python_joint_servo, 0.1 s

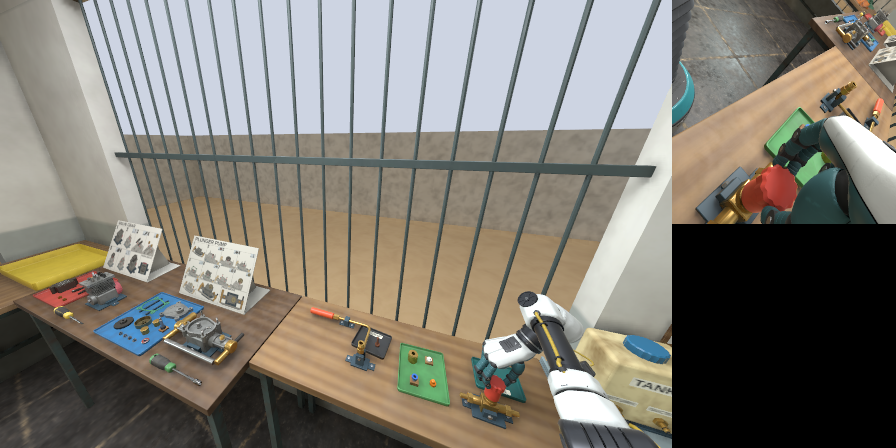R joints 47 38 47 63 -108 -98, 477 -475 121, 0 0 -100, 14 99 0, 35, tips 15 21 124, 24 71 125, 6 71 125, -10 40 63, -21 39 57. Torso joints 412. Base. Camera 89 -13 735, 93 -7 -35, -7 -100 0
arm.servo_j([0.828, 0.671, 0.826, 1.093, -1.888, -1.708])
arm.gripper.move(0.035)
arm.move_thumb(0.015, 0.021, 0.124)
arm.move_index(0.024, 0.071, 0.125)
arm.move_middle(0.006, 0.071, 0.125)
arm.move_ring(-0.010, 0.040, 0.063)
arm.move_little(-0.021, 0.039, 0.057)
torso.move(0.412)
base.move(0.000, 0.000, 0.000)

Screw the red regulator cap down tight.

arm.servo_j([0.722, 0.716, 0.971, 1.195, -1.809, -1.524])
arm.gripper.move(0.020)
arm.move_thumb(0.017, 0.044, 0.118)
arm.move_index(0.023, 0.059, 0.122)
arm.move_middle(0.005, 0.059, 0.121)
arm.move_ring(-0.010, 0.040, 0.061)
arm.move_little(-0.020, 0.040, 0.055)
